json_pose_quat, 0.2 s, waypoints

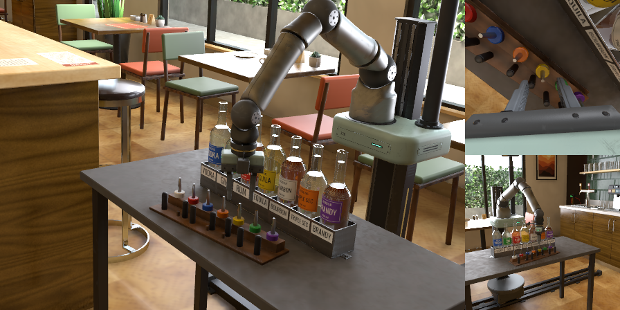R 641 70 116, 0 0 -100, -79 61 0, 47. Base. Camera 1641 1233 749, -60 -73 -32, -78 62 6
{"arm": {"position": [0.641, 0.070, 0.116], "rotation": [0.001, 0.441, -0.898, -0.002], "gripper": 0.047}, "base": [0.000, 0.000, 0.000]}

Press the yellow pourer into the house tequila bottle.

{"arm": {"position": [0.642, 0.070, 0.116]}, "base": [0.000, -0.001, 0.000]}
